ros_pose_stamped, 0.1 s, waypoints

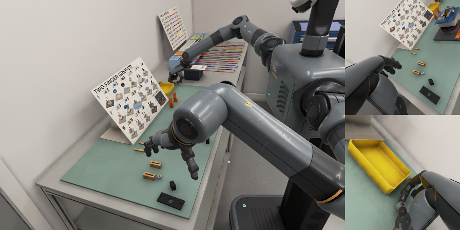R 555 -626 18, 6 -1 -100, 100 -3 6, 1, tips 17 32 107, 25 56 109, 6 44 66, -13 40 58. L 482 318 252, 0 0 -100, -70 72 0, 96, tips 17 22 117, 30 -115 118, 6 -116 119, -19 -116 116. Base. Camera 425 713 660, 11 -83 -55, -99 -7 -9
right_pose: {position: {x: 0.5552, y: -0.6261, z: 0.0178}, orientation: {x: 0.717, y: 0.697, z: 0.018, w: 0.021}}
right_gripper: {position: 0.0013}
right_thumb: {thumb_x: 0.0174, thumb_y: 0.0322, thumb_z: 0.1072}
right_index: {index_x: 0.0248, index_y: 0.0563, index_z: 0.1088}
right_middle: {middle_x: 0.0056, middle_y: 0.0436, middle_z: 0.0657}
right_ring: {ring_x: -0.0133, ring_y: 0.0404, ring_z: 0.0580}
left_pose: {position: {x: 0.4816, y: 0.3178, z: 0.2519}, orientation: {x: -0.377, y: 0.926, z: 0.001, w: 0.002}}
left_gripper: {position: 0.0960}
left_thumb: {thumb_x: 0.0168, thumb_y: 0.0215, thumb_z: 0.1168}
left_index: {index_x: 0.0301, index_y: -0.1154, index_z: 0.1181}
left_middle: {middle_x: 0.0056, middle_y: -0.1162, middle_z: 0.1192}
left_ring: {ring_x: -0.0189, ring_y: -0.1157, ring_z: 0.1156}
base: {forward: 0.0000, left: 0.0000, turn_left: 0.000}

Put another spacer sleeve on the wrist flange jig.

right_pose: {position: {x: 0.5552, y: -0.6262, z: 0.0344}, orientation: {x: 0.717, y: 0.696, z: 0.019, w: 0.021}}
right_gripper: {position: 0.0001}
right_thumb: {thumb_x: 0.0185, thumb_y: 0.0380, thumb_z: 0.1048}
right_index: {index_x: 0.0248, index_y: 0.0507, index_z: 0.1061}
right_middle: {middle_x: 0.0056, middle_y: 0.0446, middle_z: 0.0636}
right_ring: {ring_x: -0.0133, ring_y: 0.0411, ring_z: 0.0572}
left_pose: {position: {x: 0.4816, y: 0.3176, z: 0.2520}, orientation: {x: -0.377, y: 0.926, z: 0.002, w: 0.003}}
left_gripper: {position: 0.0954}
left_thumb: {thumb_x: 0.0170, thumb_y: 0.0217, thumb_z: 0.1170}
left_index: {index_x: 0.0300, index_y: -0.1154, index_z: 0.1182}
left_middle: {middle_x: 0.0056, middle_y: -0.1175, middle_z: 0.1190}
left_ring: {ring_x: -0.0192, ring_y: -0.1157, ring_z: 0.1155}
base: {forward: 0.0002, left: 0.0000, turn_left: -0.001}
